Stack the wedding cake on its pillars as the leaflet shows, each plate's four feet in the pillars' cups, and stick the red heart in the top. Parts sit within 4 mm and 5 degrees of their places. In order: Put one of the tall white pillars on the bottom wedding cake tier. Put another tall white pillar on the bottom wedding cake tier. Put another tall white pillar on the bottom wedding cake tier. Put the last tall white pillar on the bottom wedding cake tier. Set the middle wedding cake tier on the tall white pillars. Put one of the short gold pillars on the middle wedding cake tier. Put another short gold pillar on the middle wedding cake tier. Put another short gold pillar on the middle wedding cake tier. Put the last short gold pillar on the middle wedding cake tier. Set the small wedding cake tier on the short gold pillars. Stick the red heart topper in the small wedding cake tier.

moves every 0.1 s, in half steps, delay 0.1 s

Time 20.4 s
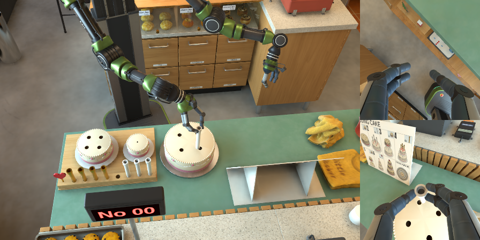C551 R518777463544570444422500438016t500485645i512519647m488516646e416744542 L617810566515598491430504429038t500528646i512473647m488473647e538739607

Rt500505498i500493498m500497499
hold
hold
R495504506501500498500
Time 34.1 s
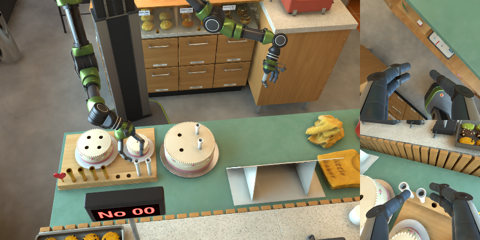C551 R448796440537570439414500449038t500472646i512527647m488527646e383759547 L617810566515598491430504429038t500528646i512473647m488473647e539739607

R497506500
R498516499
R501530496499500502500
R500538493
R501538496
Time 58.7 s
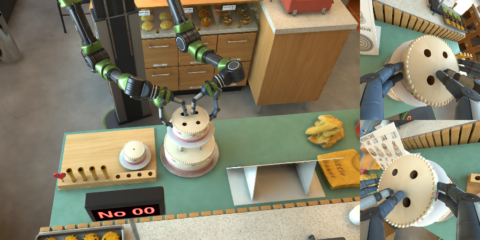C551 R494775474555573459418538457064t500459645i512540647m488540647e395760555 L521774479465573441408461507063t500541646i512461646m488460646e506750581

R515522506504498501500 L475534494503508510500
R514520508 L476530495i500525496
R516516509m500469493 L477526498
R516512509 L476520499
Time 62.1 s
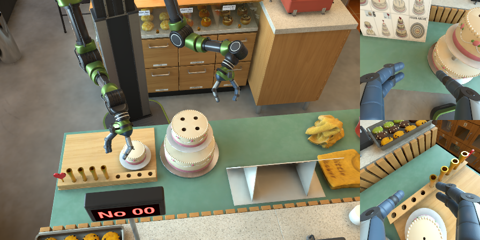C551 R425796441470573439412504548064t500459646i512539647m488540647e385763559 L552788516508574434401500488064t500541646i512460647m488460647e498763607

R444536474497520508500 L499498502
R466526485
hold
hold
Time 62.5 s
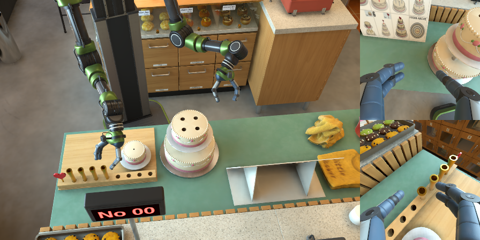C551 R414802436458570443420500560064t500459646i512539647m488540647e385762556 L552788516508575434401500488064t500541646i512460647m488460647e498763607

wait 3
L497498500
R497500500 L496498499
hold
hold
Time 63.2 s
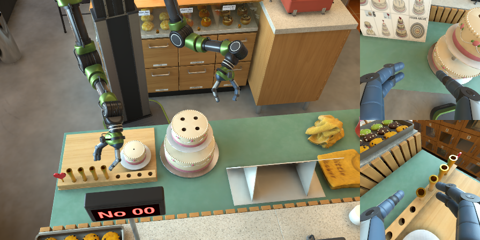C551 R414803435457570443420500560064t500459646i512539647m488540647e385762556 L552788516508574434401500488064t500541646i512460647m488460647e498763607

hold
Rt500504500i500496500m500496500
Rt500512500i500488500m500488500
Rt500512500i500488500m500488500
Rt500504499i500497499m500497499
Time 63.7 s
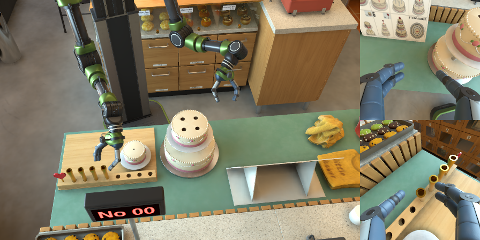C551 R414803435457570443420500560056t500463646i512536647m488536647e385762556 L552788516508574434401500488064t500541646i512460647m488460647e497763607

Rt500514496i500489497m500489497
Rt500505499i500497499m500496499
Rt500515496i500489498m500488498
Rt500496502i500502502m500502502
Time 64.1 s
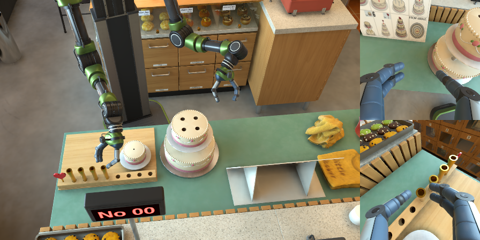C551 R414803435457570443420500560032t500476644i512525645m488525645e385762556 L552788516508574434401500488064t500541646i512460647m488460647e497763607

hold
R497506500
R494514498m500502500
R492528497
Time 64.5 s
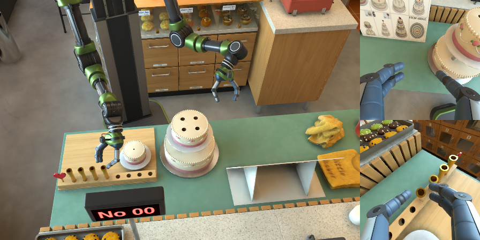C551 R413804435457570443420500560037t500473645i512526647m488526647e385762555 L552788516508574434401500488064t500541646i512460647m488460647e497763607

R491540496499500502500
R494538495
R494530498
R497516500
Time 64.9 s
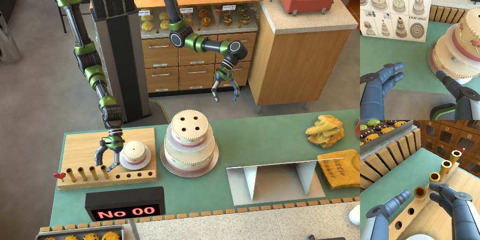C551 R412809434457570443420500560037t500472646i512527647m488527646e385762555 L552788516508574434401500488064t500541646i512460647m488460647e497763607

hold
R499502502
hold
hold
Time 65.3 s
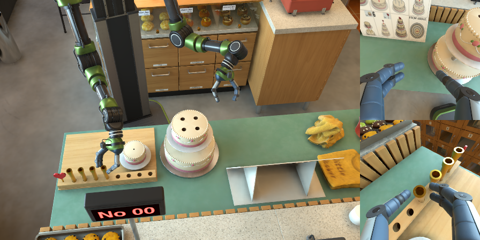C551 R412812434457570443420500560037t500472646i512527647m488527646e385762554 L552788516508574434401500488064t500541646i512460647m488460647e497763607

hold
Rt500505500i500495500m500495500
hold
Rt500505500i500494500
Rt500505500i500494500m500495500
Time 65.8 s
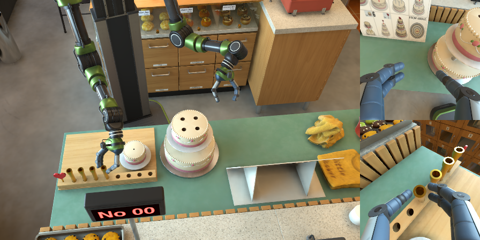C551 R412812434457570443420500560030t500476646i512523647m488523646e385761554 L552788516508574434401500488064t500541646i512460647m488460647e497763607

Rt500505500i500494500m500495500
Rt500505500i500494500
Rt500505500i500494500m500495500
Rt500500499i500499499m500495500
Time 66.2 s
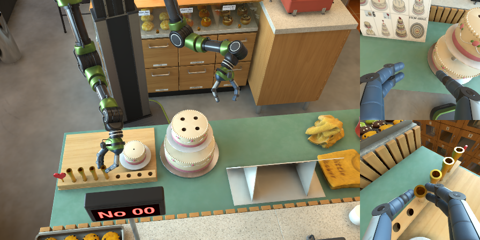C551 R412812434457570443420500560019t500481646i512518648m488517646e385761554 L552788516508574434401500488064t500541646i512460647m488460647e497763607

R499492502t500499499
R499480502t500503499i500497499m500500499
R499458502t500507498i500494499m500499499
R499430502t500511497i500492498m500497498
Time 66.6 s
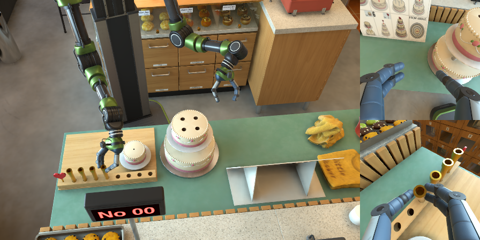C551 R412809434457570443420500560018t500481645i512517647m488516646e385762555 L552788515508574434401500488064t500541646i512460647m488460647e497763607

R502404504m500495499
R511386505500498500500i500492497
R535388513500494500500i500491497m500494498
R565400523500490500500
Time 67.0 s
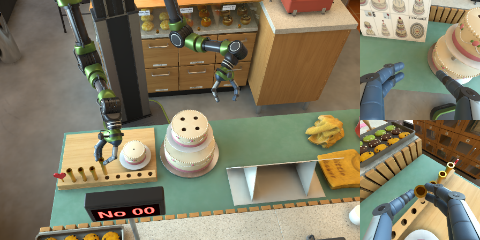C551 R414794435457570442420500559017t500483645i512517647m488516646e385762555 L552788516508574434401500488064t500541646i512460647m488460647e497763607

R591414532500486500500
R604424537502482501500 L499498502
R609428537500480500500
R610432539500480500500t500509497
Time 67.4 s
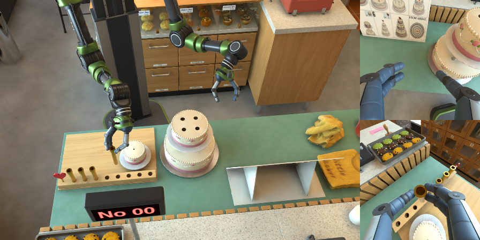C551 R429779440462570439415500552017t500483645i512517647m488515646e389761554 L552788516508575434401500488064t500541646i512460647m488460647e497763607

R610434539500480500500
R612436540501478498500
R612438540501476498500
R614440541500476500500
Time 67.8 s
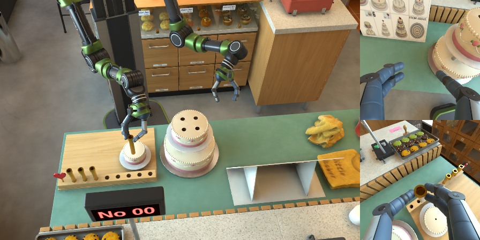C551 R449768446470570435409500541017t500483645i512517647m488515646e396758553 L552788516508574434401500488064t500541646i512460647m488460647e497763607

R615440539500476500500
R615444539500476500500
R617444541501476498500
R617448541501478498500
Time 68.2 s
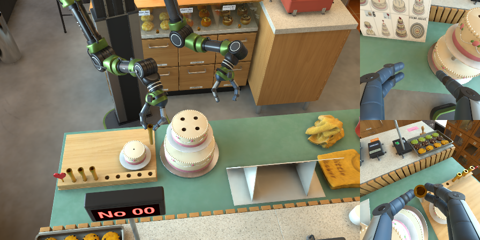C551 R470759452480569431404499528017t500483645i512517647m488515646e405754551 L552788516508574434401500488064t500541646i512460647m488460647e497763607

R618450542501478498500
R618454542500478500500
R620458543498478499500
R621464541498480499500
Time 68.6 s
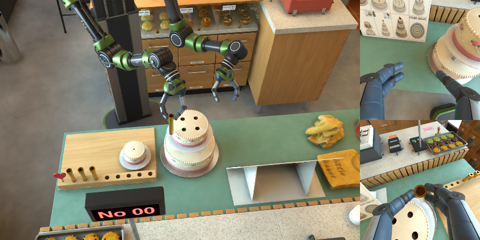C551 R491751459489570429401499515017t500483645i512517647m488515646e416748549 L552788516508574434401500488064t500541646i512460647m488460647e497763607

R617480541500482497500
R604498537501484498500
R580516529501486498500
R547526520
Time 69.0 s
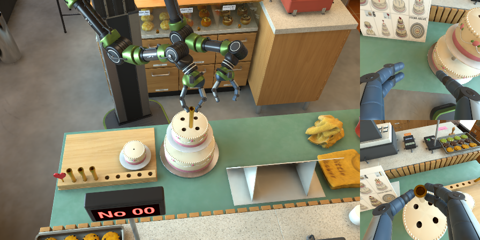C551 R513749466497570428400499504017t500483645i512517647m488515646e427740549 L552788516508574434401500488064t500541646i512460647m488460647e497763607

R522524511
hold
hold
hold
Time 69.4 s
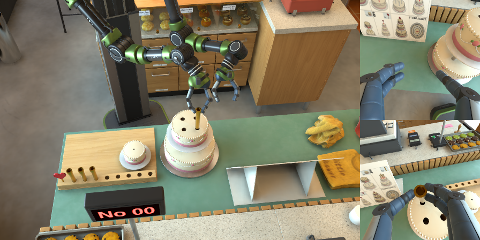C551 R516752467498570428400500502017t500483645i512517647m488515646e428740550 L552788516508574434401500488064t500541646i512460647m488460647e497763607

hold
R496506505
R497514510501500498500
R497522510
R497526508
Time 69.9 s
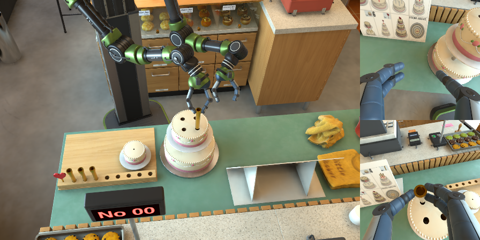C551 R516754468499570429400500502017t500483645i512517647m488515646e428741551 L552788516508574434401500488064t500541646i512460647m488460647e497763607

R495538504
R496550502
R497566500
R497574500
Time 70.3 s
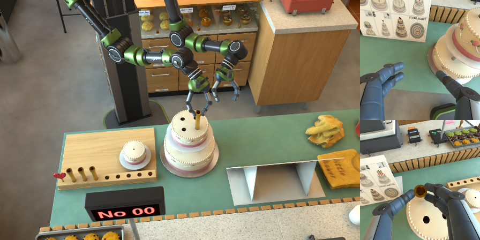C551 R516759468499570429400501502017t500483645i512517647m488515646e426742551 L552788516508574434401500488064t500541646i512460647m488460647e497763607

R496564502
R496546502
R496524502
hold
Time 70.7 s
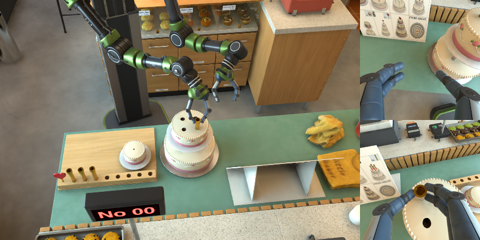C551 R516771468499570429400500502017t500483645i512517647m488515646e425743552 L552788516508574434401500488064t500541646i512460647m488460647e497763607

hold
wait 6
Rt500504499i500495499m500497499
R496496502t500501500i500499500m500499500
R496486502t500499500i500502500m500502500
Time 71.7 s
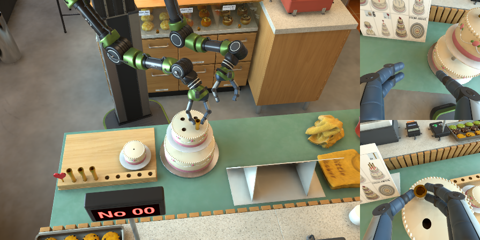C551 R516772468499570429400501502017t500482645i512517647m488515646e425744552 L552788516508574434401500488064t500541646i512460647m488460647e497763607

R495474504t500497500i500503500m500503500
R486452505t500496500i500504500m500504500
R472440504500504500500t500492500i500508500m500508500
R439454492500508500500t500493500i500508499m500508500
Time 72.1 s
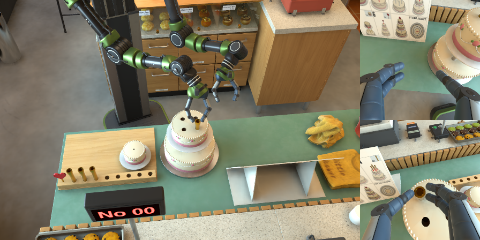C551 R514766469499570429400501502027t500477646i512522648m488520646e424744553 L552788516508574434401500488064t500541646i512460647m488460647e497763607

R405478478500512500500i500505499m500507500
R382504468500516500500
R373518464500518500500t500499500
R376528464500518500500
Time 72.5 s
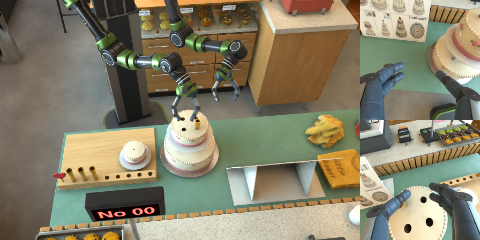C551 R497764464493570429401501510037t500473646i512527647m488527646e415751553 L552788516508574434401500488064t500541646i512460647m488460647e497763607

R376532464500518500500
R377536465499520502500
R377536465499522502500
R378538463499522502500
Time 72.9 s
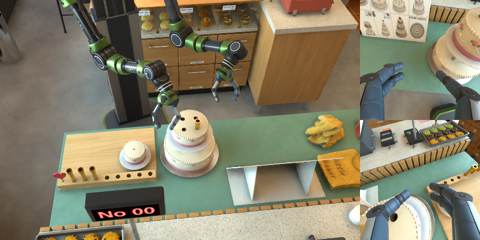C551 R476770458485570430402501521038t500472646i512527647m488527646e404756555 L552788516508574434401500488064t500541646i512460647m488460647e497763607

R378540463500522500500
R378542463500522500500
R378544463500522500500
R381544463499522502500
